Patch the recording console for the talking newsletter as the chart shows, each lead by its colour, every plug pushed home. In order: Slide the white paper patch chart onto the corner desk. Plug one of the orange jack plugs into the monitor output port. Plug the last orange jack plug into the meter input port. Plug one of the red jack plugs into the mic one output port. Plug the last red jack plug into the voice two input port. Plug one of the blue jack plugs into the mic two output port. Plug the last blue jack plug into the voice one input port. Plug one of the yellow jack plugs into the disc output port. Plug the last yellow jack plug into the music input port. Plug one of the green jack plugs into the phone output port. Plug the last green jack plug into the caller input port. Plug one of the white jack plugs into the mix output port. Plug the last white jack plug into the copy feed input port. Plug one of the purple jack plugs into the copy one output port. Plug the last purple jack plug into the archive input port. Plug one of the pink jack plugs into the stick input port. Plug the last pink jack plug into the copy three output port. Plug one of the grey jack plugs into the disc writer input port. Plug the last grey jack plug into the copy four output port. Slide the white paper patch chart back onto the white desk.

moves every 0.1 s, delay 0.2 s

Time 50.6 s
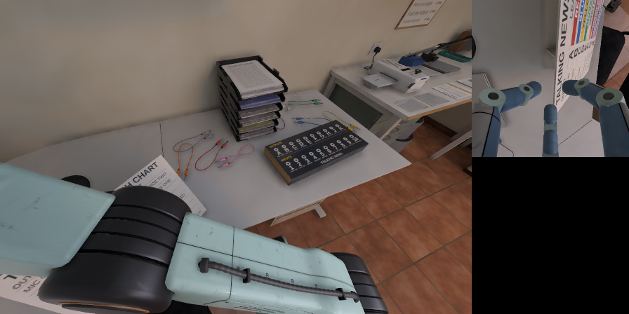C552 R387586270495600500532501405027t500480646i521512647m482511646e473547260

R502499535498533503500t500509497i489494495m512493495
R503499533498533503500t500503499i495497498m504498498
R504499532497534502500t500497501i501500501m498501501
R504500531497534502500
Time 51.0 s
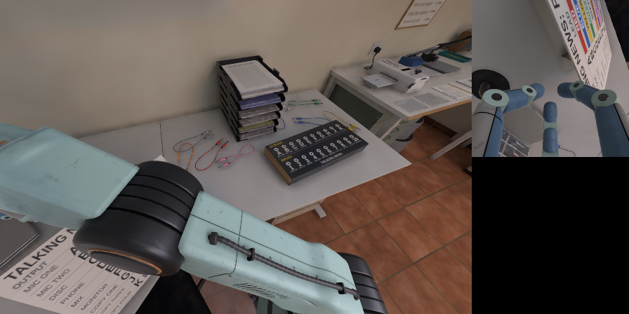C552 R388585285491600499482498402011t500486645i512507644m489506644e476547267

R504501529497533501500
R506502527497533501500
R506504527497533500500
R507504527497533501500
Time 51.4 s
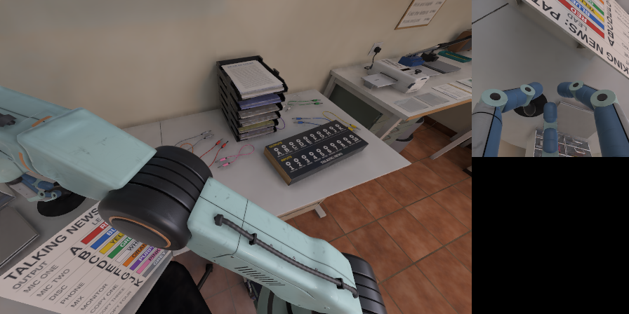C552 R390586298489599499436492424022t500480646i517509646m484509646e477547274

R508505525497533503500
R510505524497533504500
R511506523497532504500
R511508523496533503500
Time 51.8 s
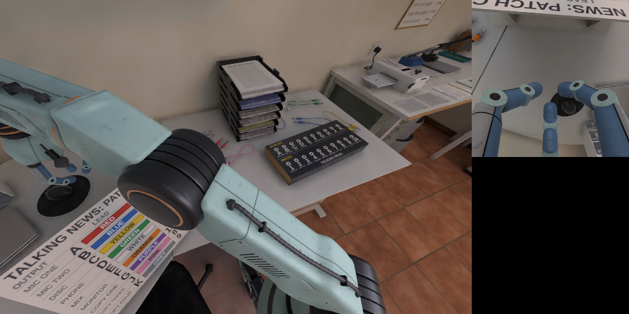C552 R394588310485599501407486465023t500480646i517509646m484509646e483543278

R511508521495533502500
R511508521494533501500
R512509521494533499500
R513510520493533498500
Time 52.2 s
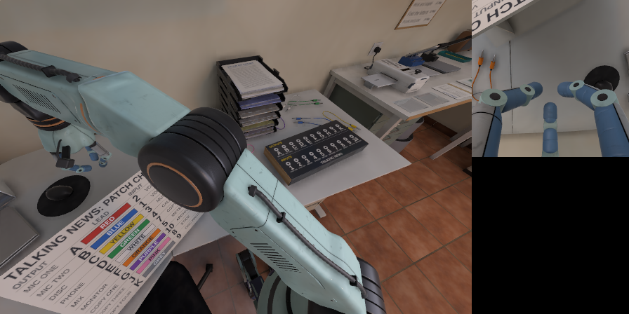C552 R399592319482598501403482515023t500480646i517509646m484509646e488539282

R512510519493532497500
R512510518493532496500
R513511518492532494500
R513511517492532492500
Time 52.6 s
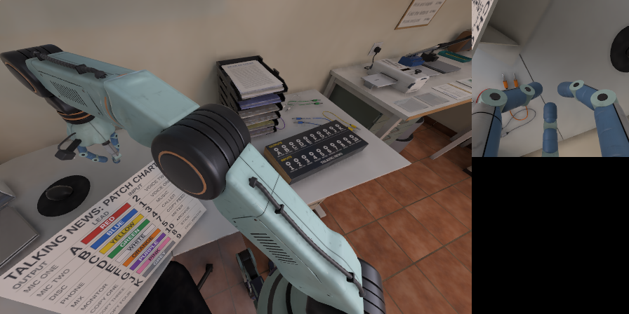C552 R404596328487599498422491562023t500480646i517509646m483509646e489542287

R513512517492532491500
R513512516493531491500
R514513516494532492500
R515514516496532493500
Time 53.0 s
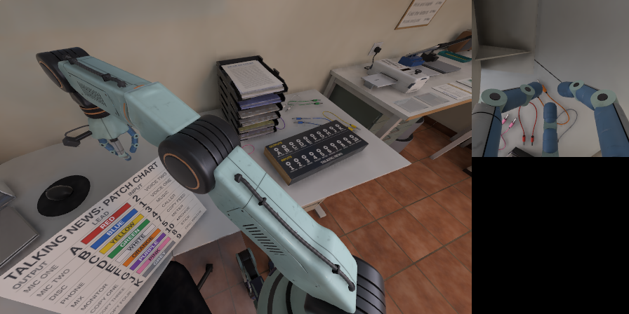C552 R411601335496599490460508591023t500480646i517509647m483509646e485554294

R515514515497532493500
R515516515497532493500
R514517515497532493500
R514518516497533493500
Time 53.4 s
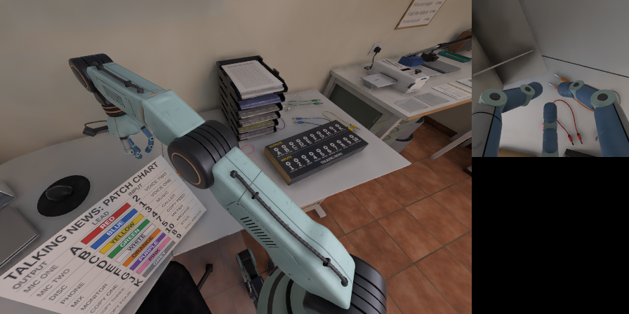C552 R417608342500599485509515598023t500480646i517509647m483509646e486558299

R514520516498533492500
R514521515498533492500
R513522514498532493500
R513525513499532493500
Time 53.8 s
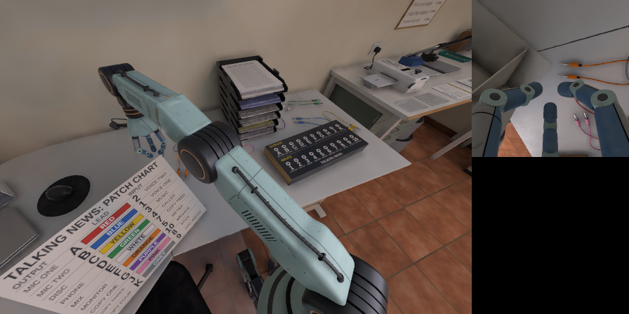C552 R424616348503598480557515581023t500480646i517509647m483509646e488563304

R512528512500533493500
R511530511500533493500
R509533509500532493500
R506537507500532494500
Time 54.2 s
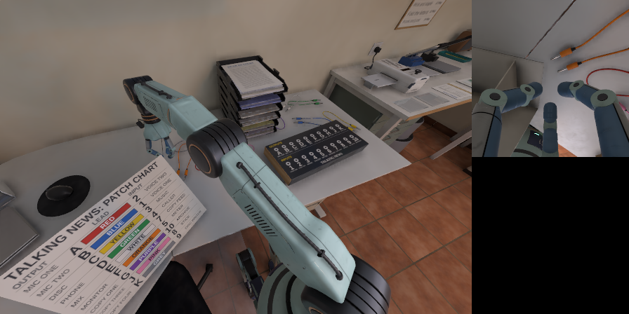C552 R429628354502597477590508543023t500480646i517509647m483509646e490564308

R504537505500526495500
R502534502500519496500
R500520500500510498500
R500507500
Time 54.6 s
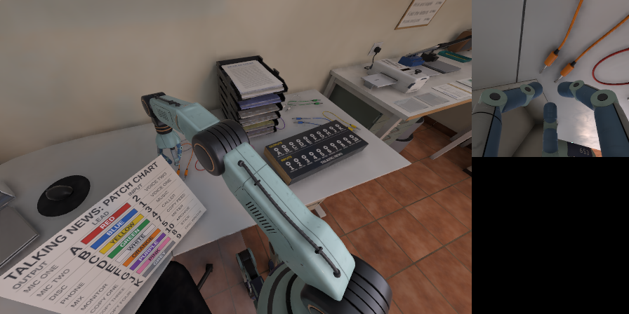C552 R431644356501597475600500505023t500480646i517509647m483509646e491568310

hold
hold
Rt500490500i491495500m508495500
Rm509495500
Ri491495500m509495500
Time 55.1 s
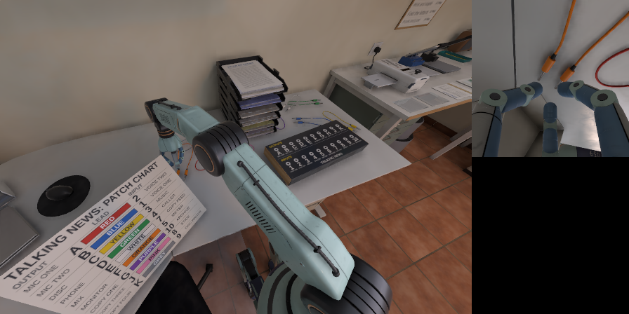C552 R431646356500597475600500502023t500480646i517509647m484509646e491568311

hold
Rt500499500
hold
hold
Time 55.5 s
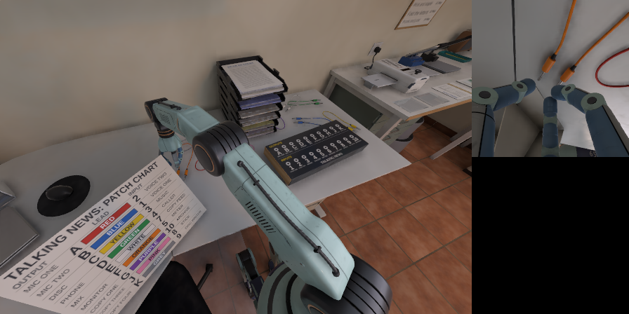C552 R431646356500597476600500502015t500470647i508504647m493504647e491568311

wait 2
R500517502
R500534502500501500500
R500541500
R500537498
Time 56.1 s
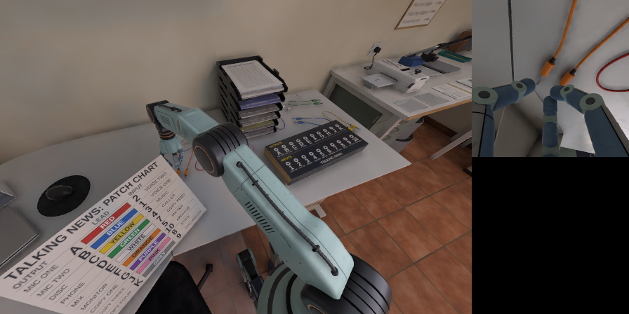C552 R431653356500597475600500502015t500470646i507504647m493504647e490572312

R500522498
R500508499
Ri502501501
Ri503502502
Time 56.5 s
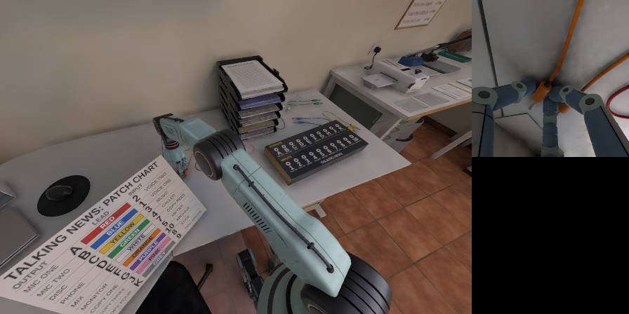C552 R431663356500597476600500502014t500470646i506503646m492504647e489576313

Rt500504501i498499501m505498500
R500505499500500499500
R500506499t500505500
R500507499t500507499
hold
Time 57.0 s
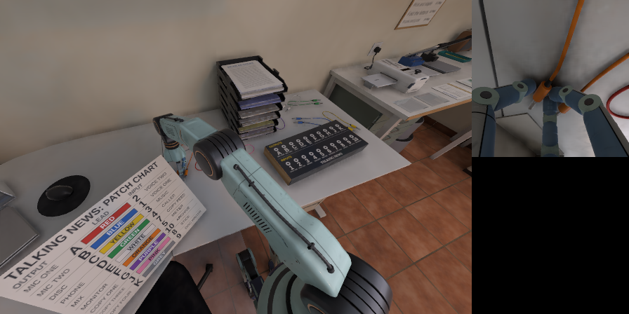C552 R430662356500597476600501502012t500472647i505503647m492503649e489575312

Rt500506500
Rt500503499i497497498m509497495
Rt500509496i488493492m517492489
Rt500515493i481488486m525487483
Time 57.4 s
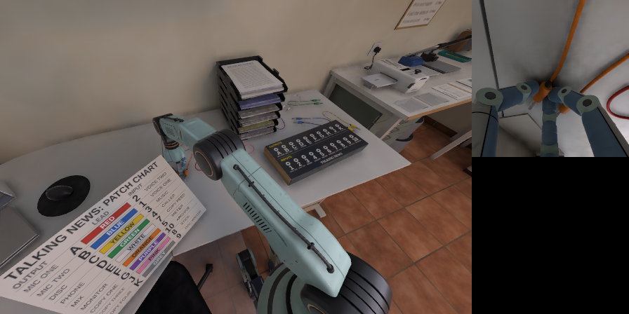C552 R430662356500597476600501502009t500476647i504503647m492503649e489575313

Rt500518492i479488484m526487481
R501505499
R501500499t500516493
R501494499
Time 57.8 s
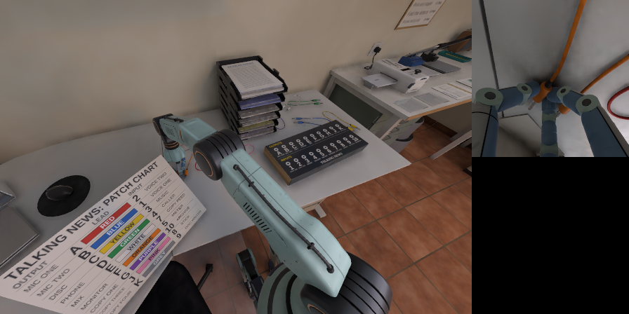C552 R430663356500597476600501502006t500477646i503501646m493501648e489576313

R500486500
R500482500t500511496i485492490m519491488
R500483500
R500486500
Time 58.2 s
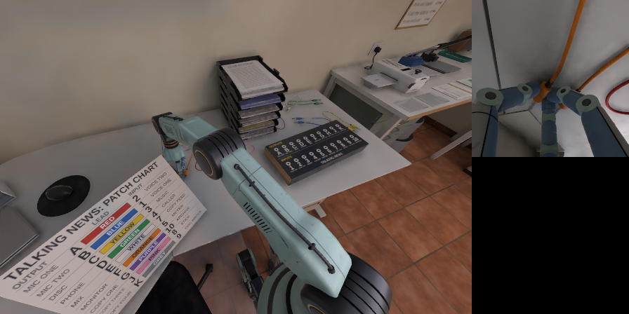C552 R431659356500597476600500501006t500477646i504501646m493501648e490573312

R500492500
hold
hold
hold
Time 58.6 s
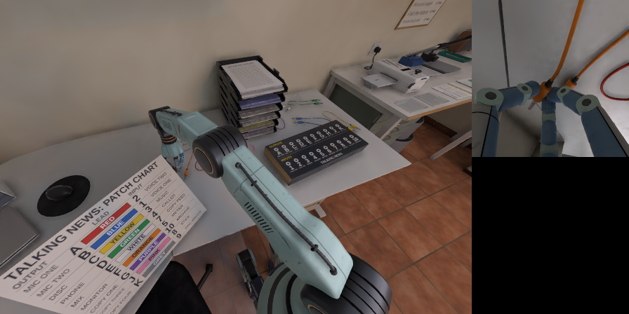C552 R431654355501597476600500502007t500477646i504501646m493501648e490571311

R502484499
R506467497
R515454494498498502500
R523446490496497505500
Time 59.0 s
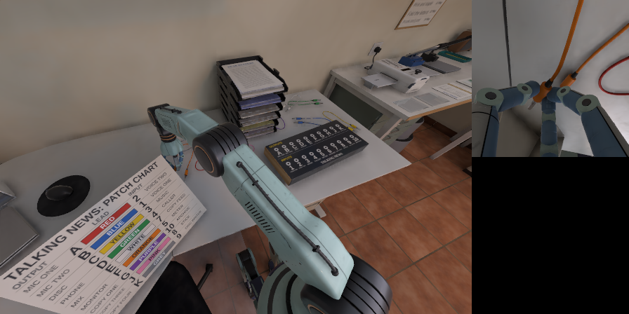C552 R432647355500597476600500502007t500477646i504501646m493501648e492566310

R530442488497496507500t500512495i484492489m521491486
R534441485498496510500t500514494i482491487m523490484
R537442483501495514500t500516493i480490485m525488482
R537443483506494517500i479489484m525488481
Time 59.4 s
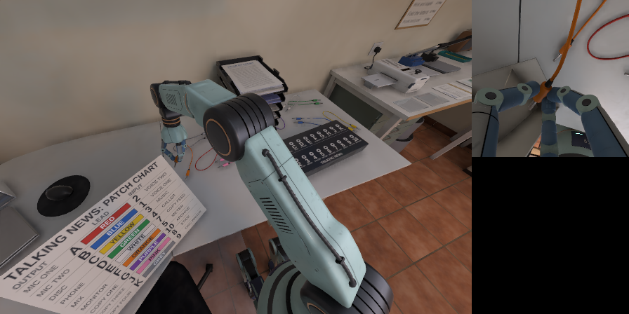C552 R444623350491596472599511507007t500477646i504501646m493501648e506542304

R536443484510494520500
R535441485513494523500
R530440487515494524500t500516493
R525438490516493524500
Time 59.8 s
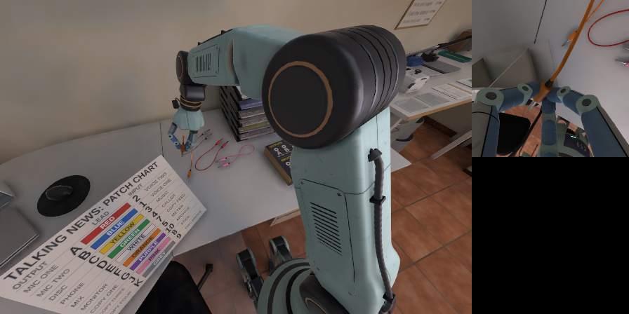C552 R458597343464592485590538519006t500477646i504501646m494501648e529517284

R519437493515493521500
R515437496513493518500
R515435499510493515500
R518435502507494512500
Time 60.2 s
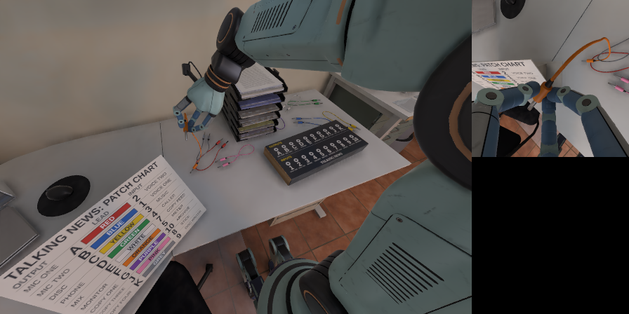C552 R467569341437578500571558539006t500477646i504501646m494501648e544507263

R526435505506495510500
R536436508506495508500
R548444510508496507500
R557457513511498507500
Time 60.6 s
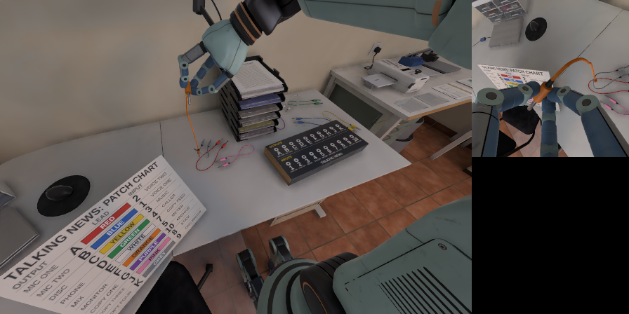C552 R479540342426567502558563551006t500478646i504501646m494501648e545506256

R564474515514500507500
R570488517516501506500
R575498518518502504500
R577501520518503502500
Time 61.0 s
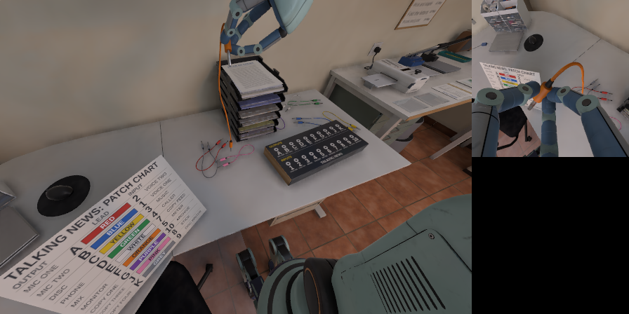C552 R506526348419557515551557564006t500478646i504501646m494501648e542506255

R578502519517504501500
R574504518516505499500
R570512517514506498500
R564522515512506498500
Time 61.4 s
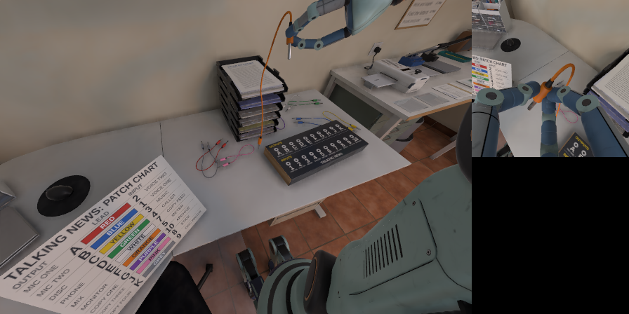C552 R540526356420549534555538575006t500477646i504501646m494501648e544507262

R556538514509506499500
R546553512506507500500
R535563513503508501500
R526566514502508500500
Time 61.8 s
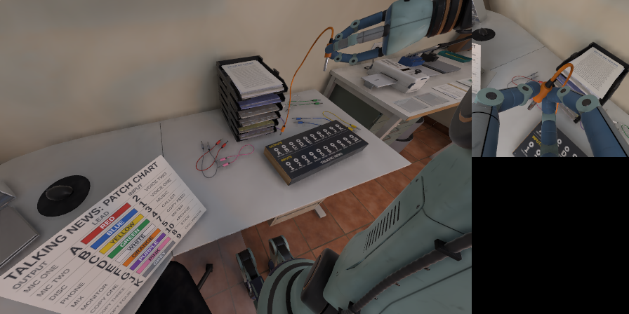C552 R564541362424544548562526574006t500477646i504501646m494501648e551509269

R520564517501508499500
R518562519500509499500
R519560523500509498500
R522556526500509497500
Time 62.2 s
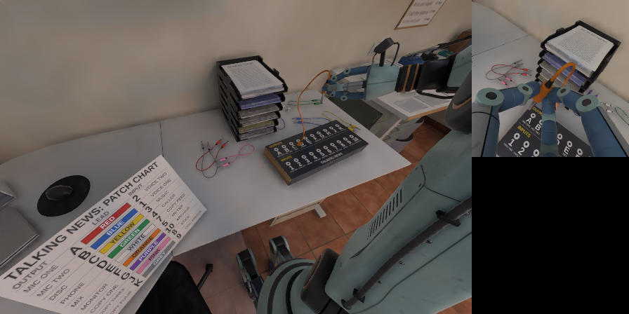C552 R574569370430542558570525567006t500478646i504501646m494501648e559512277

R526555530500509496500t500510496i483492489m521491487
R528552533501509495500t500505498i489494493m516494491
R529550534502509494500t500501500i493497497m511497495
R530550535503509493500i493497496
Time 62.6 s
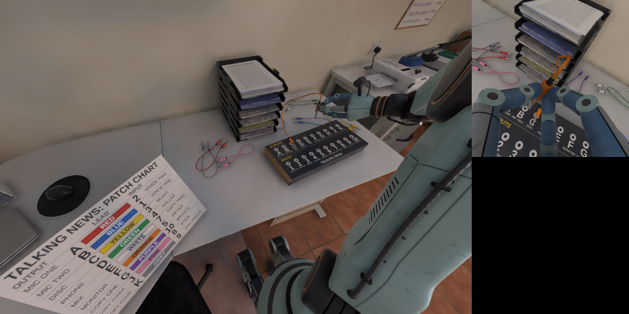C552 R585593383440545566579521558004t500480645i504501646m494500648e570519289

R529550535505509493500t500501500i491498496m511498494
R529551535507509492500t500502499i490498495m512498493
R526552532507508492500t500501502i499503501m503503499
R522551526506507493500t500501502
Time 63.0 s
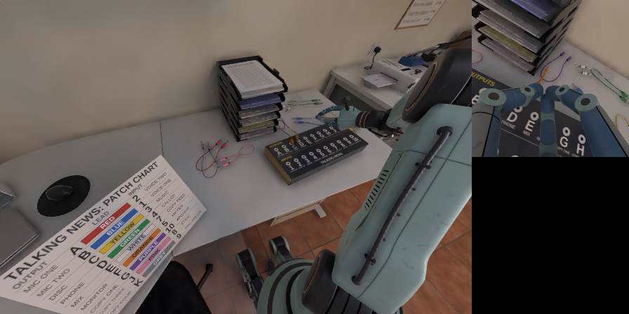C552 R599616398453545576587508549004t500482645i505499646m494499647e580532303

R515544517504505495500t500501502
R508534509t500504500i498501499
R503518504501502499500t500505500
R501506501t500505500
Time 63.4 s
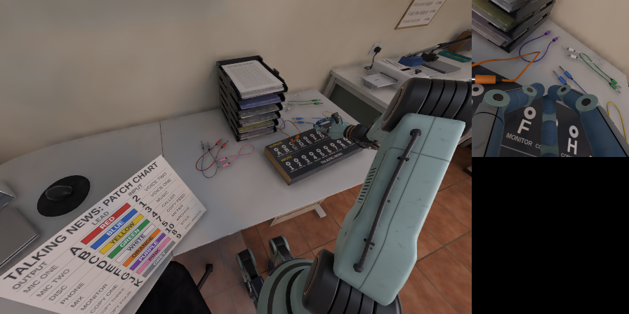C552 R606635406461544581590500544004t500484647i506502648m493502648e587545312

Rt500505500
Rt500505500
R499493500499499502500t500492500i510508499m490507499
R496482499497496505500
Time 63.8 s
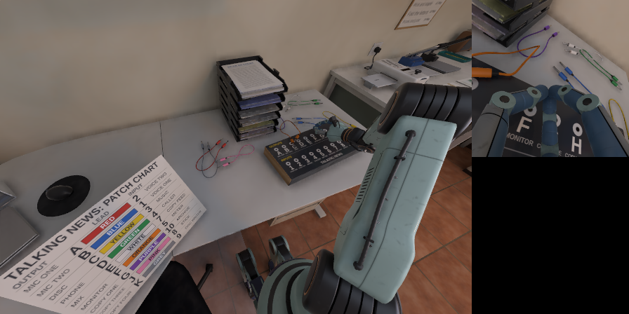C552 R606637406462544582591499542000t500489647i507502648m493503648e587546312

R493478498491493510500
R491482498484489516500
R489488499478487518500
R489493498473488516500
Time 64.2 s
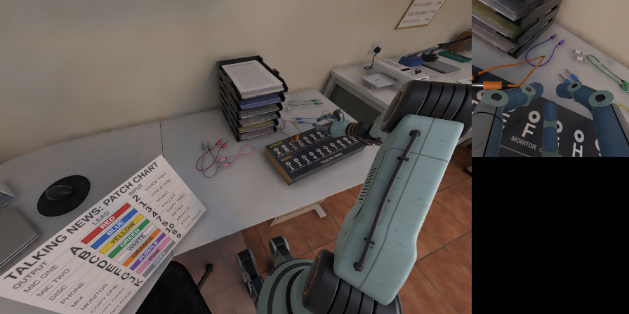C552 R603629406448547571585518550021t500481647i516509646m484509647e589545311

R489495498469491511500i501500500
R488496498466494506500
R488497498466497501500
R489498498467500497500
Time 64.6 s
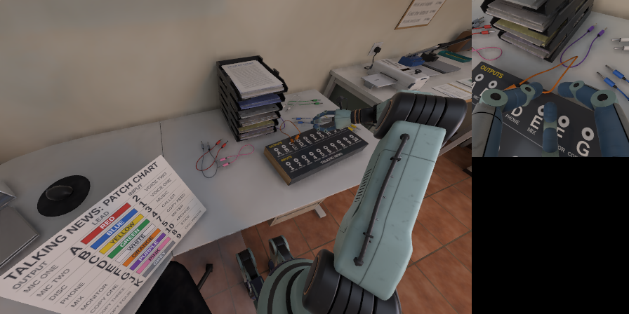C552 R597627404431561538572555543023t500480647i517510647m483509647e591555316

R488498499468504493500
R487498499469507489500
R487499498471510485500
R487499498474512482500
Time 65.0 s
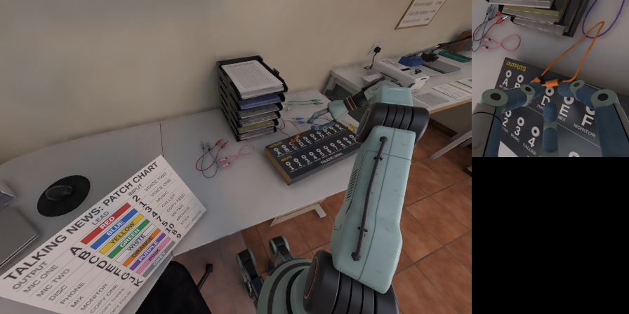C552 R592626402438578507579561511023t500480647i517510647m483509647e588564323

R487500498477515480500
R487500498480517478500
R487500498483518477500
R486502497485519476500
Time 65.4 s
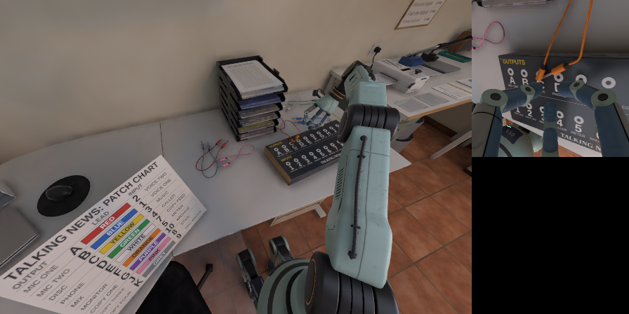C552 R587627401463592487591533474023t500480647i517510647m483509647e579566327

R486506497488518478500
R487511497492515481500
R491511497496511486500
R496505499
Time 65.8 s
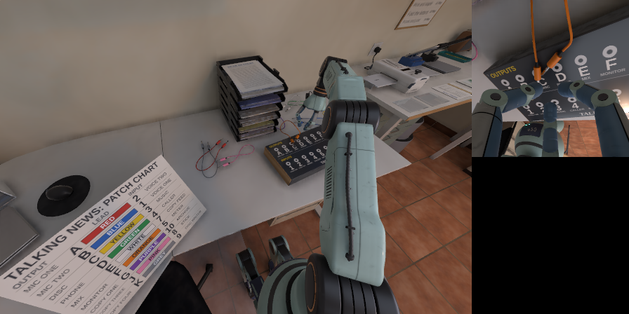C552 R582630399489596476585497447023t500480647i517510647m483509647e568564330

R499501500
hold
hold
Rt500489500i491495501m510495500
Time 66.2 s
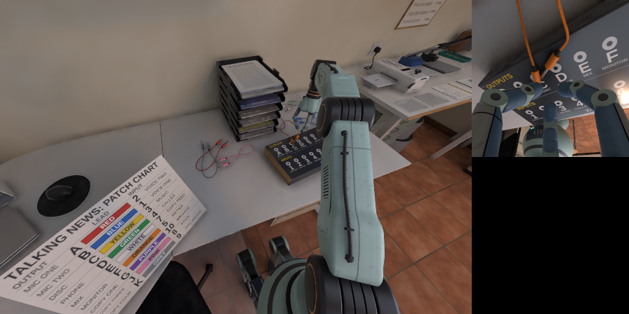C552 R581631399493597476582492444023t500480647i517510647m483509647e566562329

hold
Rt500491500i491495500
Rm504497499
hold
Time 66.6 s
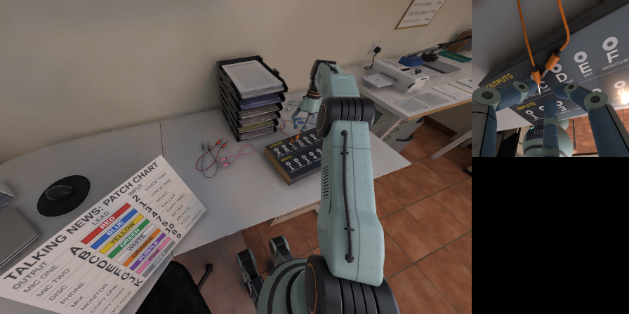C552 R581631399493597476582492444018t500470647i510505648m492505647e566562329

hold
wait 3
R504515504500500499500
R508531507500499499500
R508539504
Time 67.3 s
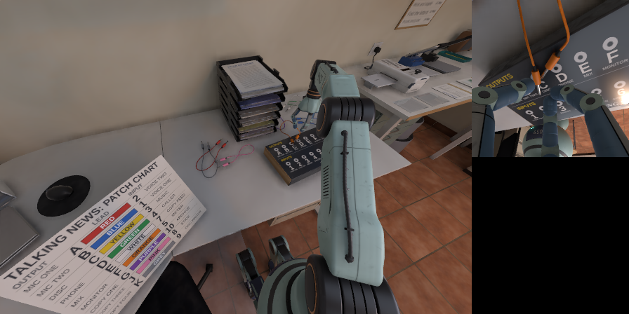C552 R582633399493597476582492444016t500470647i508504647m492504647e566564330

R505536500500499499500
R502521498
hold
R500503500500500500500
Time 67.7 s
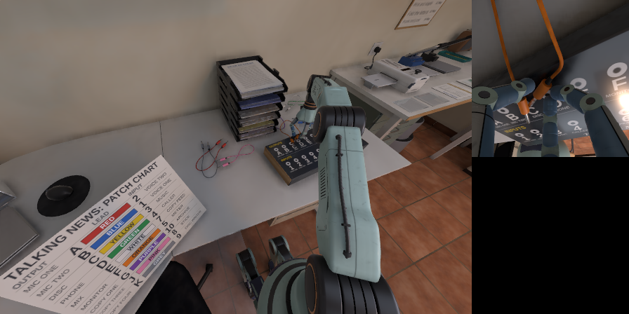C552 R584647400494597476583491445015t500471646i508504647m492504647e568570332

hold
hold
R501505499t500504501i496498500m504498500
R501507500
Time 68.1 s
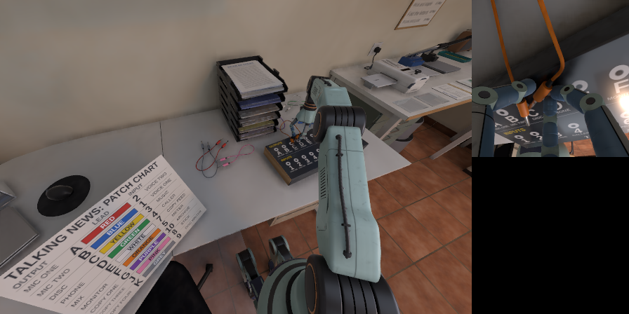C552 R584647400494597476583492445015t500471646i508504647m492504647e568570332

hold
Rt500505500
Rt500505500
Rt500505500
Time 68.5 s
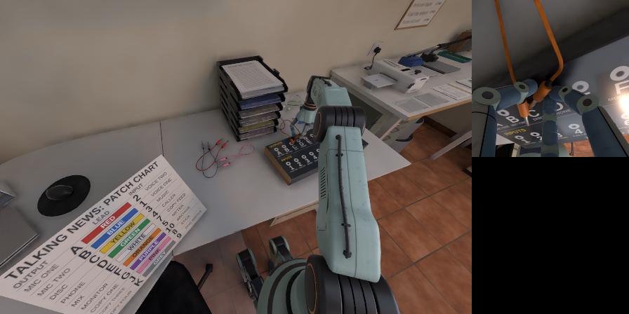C552 R584647401494597477583492445011t500473647i506504648m493503648e568570332

Rt500502500
Rt500506498i490494494m512494493
Rt500513495i482489488m520490487
R501506498t500518492i476486481m525487481
